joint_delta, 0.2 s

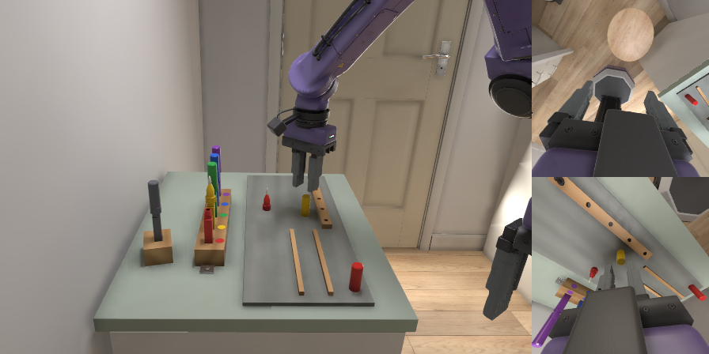R joints 144 1 -49 120 55 -48 98, 329 -502 85, 0 0 -100, -28 96 0, 26. L joints 142 -4 40 91 -5 -69 67, 475 -7 165, 0 0 -100, 0 -100 0, 94. Torso joints 694. Camera 834 57 421, -54 -74 -40, -82 58 3

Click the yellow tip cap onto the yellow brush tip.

R498503500505495506482500 L500500500500500501500500
